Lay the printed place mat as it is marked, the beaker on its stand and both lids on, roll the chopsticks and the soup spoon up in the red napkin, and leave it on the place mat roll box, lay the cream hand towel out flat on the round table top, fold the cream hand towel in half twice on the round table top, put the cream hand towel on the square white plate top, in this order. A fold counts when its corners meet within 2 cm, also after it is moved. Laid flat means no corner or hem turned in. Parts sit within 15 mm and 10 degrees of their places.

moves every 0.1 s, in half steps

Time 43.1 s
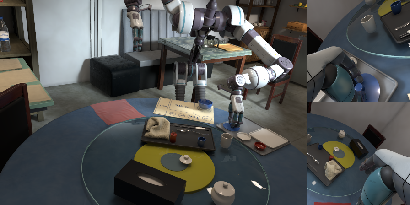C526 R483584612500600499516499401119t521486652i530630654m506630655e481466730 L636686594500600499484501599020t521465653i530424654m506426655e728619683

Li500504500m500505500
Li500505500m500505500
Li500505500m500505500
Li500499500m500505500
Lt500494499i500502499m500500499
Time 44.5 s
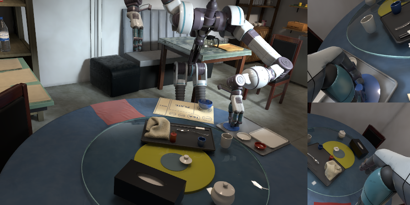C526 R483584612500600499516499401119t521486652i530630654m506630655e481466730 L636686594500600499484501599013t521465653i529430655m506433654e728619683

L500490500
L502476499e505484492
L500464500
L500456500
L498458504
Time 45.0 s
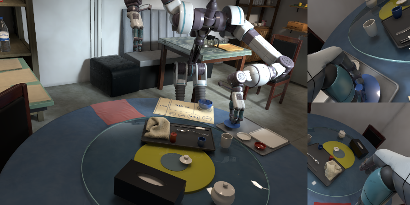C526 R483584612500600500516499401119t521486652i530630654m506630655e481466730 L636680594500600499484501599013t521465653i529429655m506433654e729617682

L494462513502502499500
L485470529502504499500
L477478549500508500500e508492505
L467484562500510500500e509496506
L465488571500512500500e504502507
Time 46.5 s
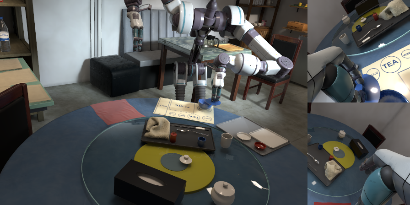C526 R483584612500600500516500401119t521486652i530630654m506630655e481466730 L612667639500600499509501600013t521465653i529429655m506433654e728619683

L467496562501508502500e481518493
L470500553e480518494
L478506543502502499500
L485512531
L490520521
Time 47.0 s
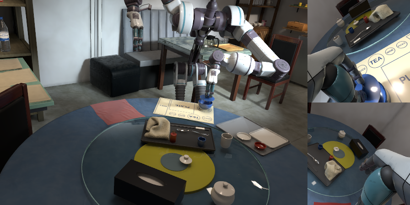C526 R483584612500600500516499401119t521486652i530630654m506630655e481466730 L605668652500600499513501599013t521465653i530430655m505433654e723624682

L495518510
L498514504
hold
hold
hold
L500502500
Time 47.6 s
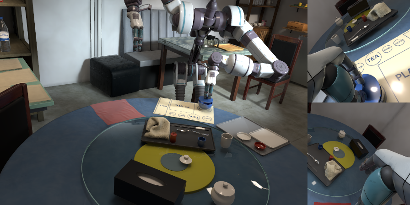C526 R483584612500600500516499401119t521486652i530630654m506630655e481466730 L604670653500600500513500599013t521465653i530430655m505433654e723626683

hold
L502506499
L502508499
L501510502
L501510502
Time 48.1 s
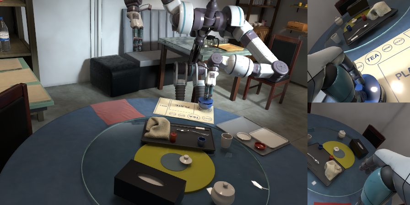C526 R483584612500600500516500401119t521486652i530630654m506630655e481466730 L604672653500600500513500599013t521465653i530430655m505433654e723627684

L500510500
L500510500
L500508500
L500508500e502498499
hold
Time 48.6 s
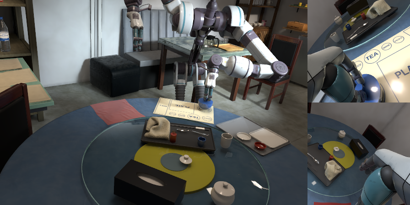C526 R483584612500600500516499401119t521486652i530630654m506630655e481466730 L605675653500600500513500599013t521465653i530430655m505433654e723628685

L500502500
hold
L500502500
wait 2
Lt501490498i499507498m500502500
Lt500499500i500501500m500501500
Lt500501500i500499500m500499500
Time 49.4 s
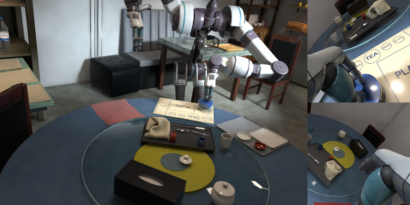C526 R483584612500600500516499401119t521486652i530630654m506630655e481466730 L605675653500600499513501599015t521466654i530429655m505433654e723627685

hold
L500502500t500500499i500499500m500498500
Lt500501500i500499500m500498500
Lt500504499i500495499m500493500
Lt500507500i500486500m500489500
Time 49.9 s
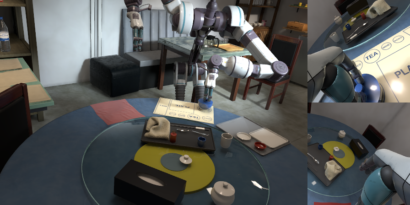C526 R483584612500600500516500401119t521486652i530630654m506630655e481466730 L605675653500600500513500599023t521470653i530425655m505428654e723627685

Lt500508500i500484499m500482500
Lt500509501i500487500m500484501
Lt500505500
Lt500502500
Lt500499500
Lt500498500
Lt500497500
hold
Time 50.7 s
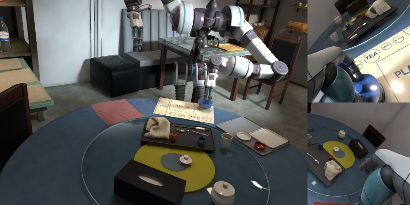C526 R483584612500600500516499401119t521486652i530630654m506630655e481466730 L605675653500600500513500599046t521476653i530410655m505410655e723627685

hold
L500494500t500501500i500498500m500497500
L500486500
L500474500
L502466499
L505462492500498500500t500504500i499496500m501497500e501482487
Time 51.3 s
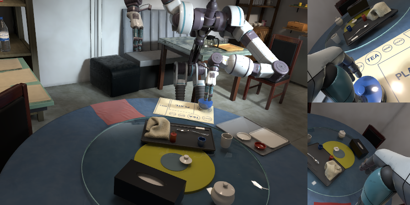C526 R483584612500600500516499401119t521486652i530630654m506630655e481466730 L605670653500600499513501599049t521477653i530408655m505407655e723626684

L509468480500496500500t500508500i499492500m501493500e503478486
L519476459500490500500t500510500i500490500m500490500e508478490
L528488441500486500500t501511500i500489500m500489500e512482497
L536498427500482500500t501511500i500489500m500489500e514484500
L537502421500482500500t500511500i500489500m500489500e512486500
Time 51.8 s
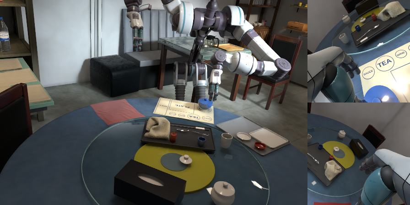C526 R483584612500600500516499401119t521486652i530630654m506630655e481466730 L610665642500600500504500600077t521490654i530393655m506393655e725621682

L540502419500480500500t500510500i500491500m500491500e511486498
L540502419500480500500e508488497
L540502419500480500500e505488497
L539502420500482500500e502490496
L539502420497482499500e500490493
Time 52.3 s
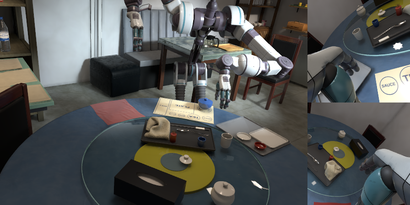C526 R483584612500600499516499401119t521486652i530630654m506630655e481466730 L620666622500600501487499599096t521500653i530384655m506384655e727618681

L539502420497480499500e496492491
L539502420500480500500e493492490
L539500420500480500500e492492488
L539502420497482499500e491492487
L537504421497482499500e487494484
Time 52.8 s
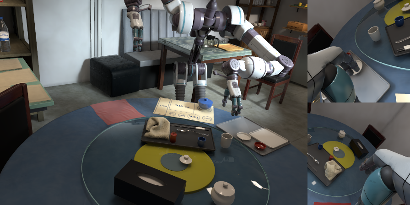C526 R483584612500600500516500401119t521486652i530630654m506630655e481466730 L630666601500600500470500596096t521500653i530384655m506384655e725616678

L539502420500480500500e485494484
L539500420500480500500e482494480
L539502420497480499500e482492480
L537504421497482499500
L537502421497482499500
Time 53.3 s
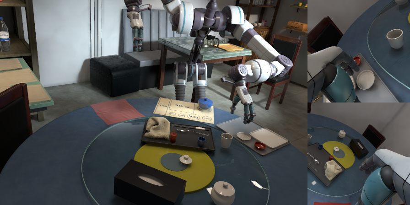C526 R483584612500600499516499401119t521486652i530630654m506630655e481466730 L640667581500600500455500589096t521500653i530384655m506384655e721614673

L536506427499482498500
L528514444499486498500
L520524461499490498500e483500489
L509536480e491506497
L502542492
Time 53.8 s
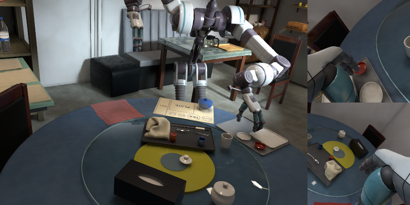C526 R483584612500600500516500401119t521486652i530630654m506630655e481466730 L646671568500600501445499584096t521500653i530384655m506384655e715614669

L500546500498500501500
L501540502
L501532502
L500520500
L500510500
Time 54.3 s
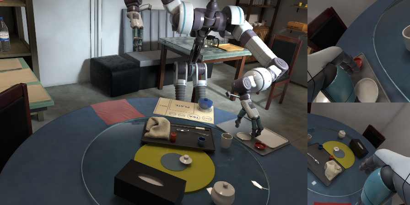C526 R483584612500600499516499401119t521486652i530630654m506630655e481466730 L646680568500600500445500584096t521500653i530384655m506384655e714618671

L498504501
hold
hold
hold
L500502500
L500506500
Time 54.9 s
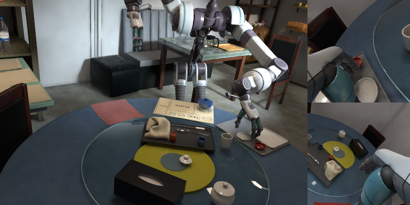C526 R483584612500600500516499401119t521486652i530630654m506630655e481466730 L646681568500600500445500584096t521500653i530384655m506384655e714619671

L499514498
L499520498
L499524498e494504499
L502524499
L501524497
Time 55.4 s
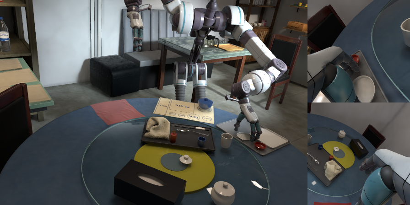C526 R483584612500600500516499401119t521486652i530630654m506630655e481466730 L646686567500600500445500584096t521500653i530384655m506384655e713620671

L500524500
L499516498
L500508500
L500504500
hold
L500502500502500499500
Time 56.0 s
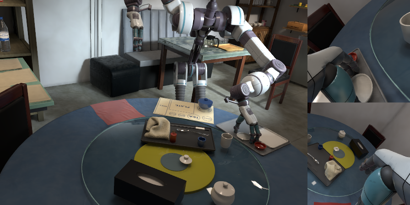C526 R483584612500600499516499401119t521486652i530630654m506630655e481466730 L646689567500600500445500584096t521500653i530384655m506384655e712622672

hold
hold
Lt500498500i500503500m500503500
Lt500496500i500504500m500505500
Li500504500
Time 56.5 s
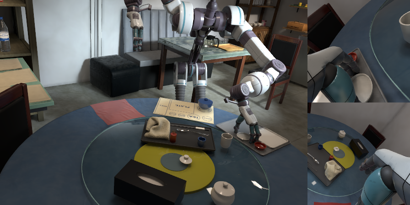C526 R483584612500600500516500401119t521486652i530630654m506630655e481466730 L646689567500600500445500584090t522498653i530387655m506386655e712622671

Lt500496500i500504500m500505500
Lt500496500i500504500m500505500
Lt500496500i500504500m500505500
Lt500496500i500504500m500505500
Lt500496500i500504500m500505500
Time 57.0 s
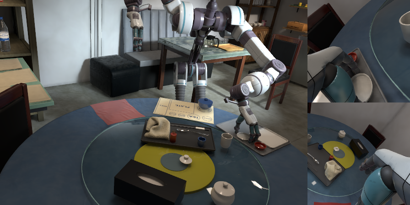C526 R483584612500600500516499401119t521486652i530630654m506630655e481466730 L646689567500600500445500584079t522492653i530394655m506393654e712622671

Lt500496500i500504500m500505500
Lt500496500i500504500m500505500
Lt500501500i500505500m500505500
Lt500498500i500501500m500501500
Lt500492500i500503500m500501500
Lt500485500i500506500m500502500
Lt500485499i500508499m500503499
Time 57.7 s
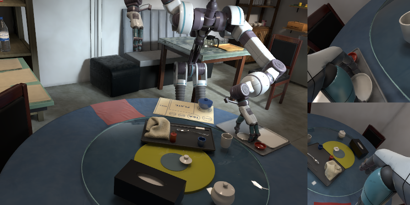C526 R483584612500600499516499401119t521486652i530630654m506630655e481466730 L646689567500600500445500584072t522489653i530397655m506396655e712622671

Lt501485499i500510499m500506499
hold
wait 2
L500496500
L500490500
L500478500
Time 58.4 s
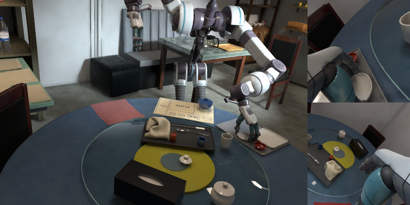C526 R483584612500600500516500401119t521486652i530630654m506630655e481466730 L646689567500600500445500584071t522489653i530397654m506397654e712621671

L500470500
L500462500e508482495
L498462501e507480493
L490466507500502500500
L479476516500504500500
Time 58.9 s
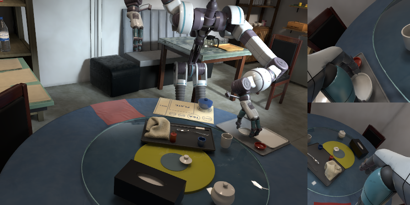C526 R483584612500600499516499401119t521486652i530630654m506630655e481466730 L646681567500600500445500584071t522489653i530397654m506397654e714618670

L464484528500508500500
L452492541500512500500
L440498551500514500500e497506502
L438500552500514500500
L437498550500514500500
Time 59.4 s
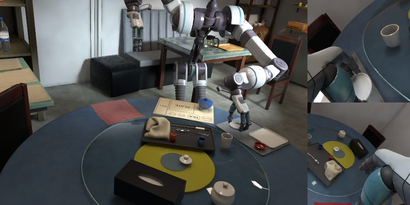C526 R483584612500600500516500401119t521486652i530630654m506630655e481466730 L635678577500600500453501588071t522489653i530397654m506397654e713619671

L438502552503514501500
L437500550503514501500e488508496
L437500550500514500500e487506494
L437498550500514500500
L438498552500514500500
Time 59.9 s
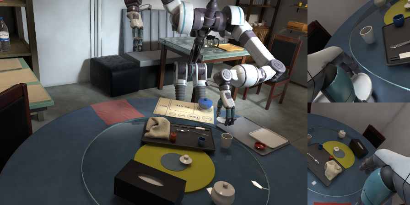C526 R483584612500600500516500401119t521486652i530630654m506630655e481466730 L617678591500600500465501594071t522489653i530397654m506397654e710622670

L438500552500516500500
L437500553501516502500e478510493
L437500553503514501500e476508492
L437500550502514499500e473508491
L437500550500514500500e471510493
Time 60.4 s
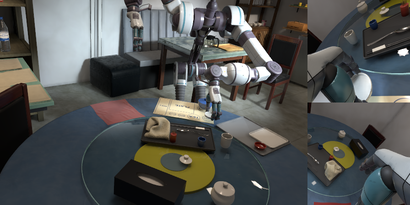C526 R483584612500600499516499401119t521486652i530630654m506630655e481466730 L601678604501600500478500598071t522489653i530397654m506397654e704625669

L438500552501514502500e471512493
L438498552501514502500e468512492
L437500550500514500500e466512491
L444504546500514500500e467512493
L451508539502512499500e471512495
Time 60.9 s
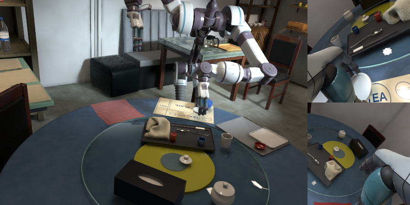C526 R483584612500600500516500401119t521486652i530630654m506630655e481466730 L586679617500600500490500600071t522489653i530397654m506397654e696628667

L468518528e479512501
L479524516501504502500e488512503
L493532507
L499532503
L502524499
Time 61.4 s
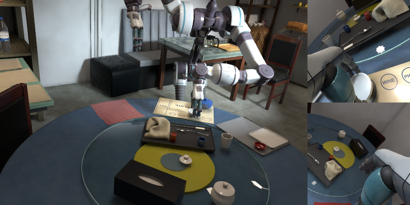C526 R483584612500600500516500401119t521486652i530630654m506630655e481466730 L581685621500600500494500600071t522489653i530397654m506397654e693631668

L500516500
L500508500
hold
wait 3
L500500500
L499502498
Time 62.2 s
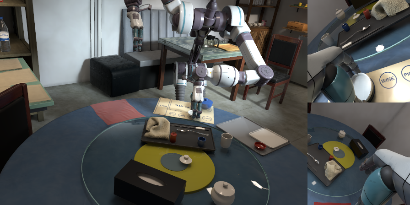C526 R483584612500600500516499401119t521486652i530630654m506630655e481466730 L581687621500600500494500600071t522489653i530397654m506397654e693632669

L501506497
L501508497
L502510499
L501508497
L501506497
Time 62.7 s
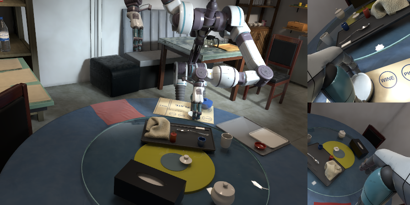C526 R483584612500600500516500401119t521486652i530630654m506630655e481466730 L581689620500600500494500600071t522489653i530397654m506397654e693633669

L502504499
hold
hold
hold
L500500500499500498500t501493500i500505500m500503500
Lt500499500i500501500m500501500
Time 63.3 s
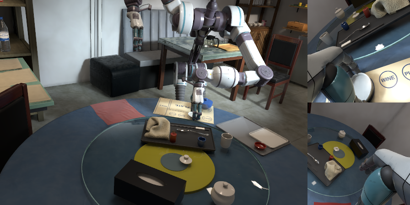C526 R483584612500600500516499401119t521486652i530630654m506630655e481466730 L582690620500600500494500600071t522489653i530397654m506397654e693633670

Lt500501500i500499500m500499500
hold
Lt500501500i500499500m500499500
Li500499500m500498500
Lt500504500i500494500m500494500
Lt500508500i500491500m500492500
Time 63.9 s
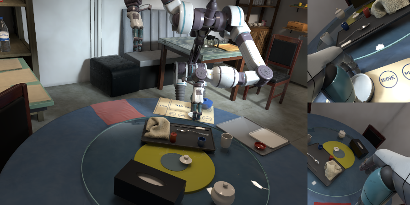C526 R483584612500600500516500401119t521486652i530630654m506630655e481466730 L581690620501600500494500600078t522492653i530394655m506393654e693633670

Li500492500m500493500
Lt500504500
hold
Lt500499500
Lt500499500
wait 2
L500494500
L500486500
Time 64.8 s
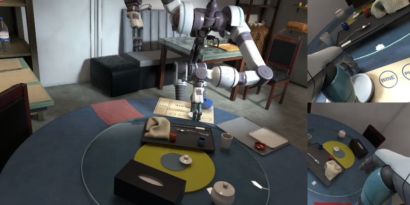C526 R483584612500600500516500401119t521486652i530630654m506630655e481466730 L581689620501600500494500600092t522498653i530386655m506386654e693633669

L500474500e503486491
L500464500e504482488
L499456498e503480486
L501454497t500498500i500502500m500502500e502482489
L507458496t500495500i500505500m500505500e506482491
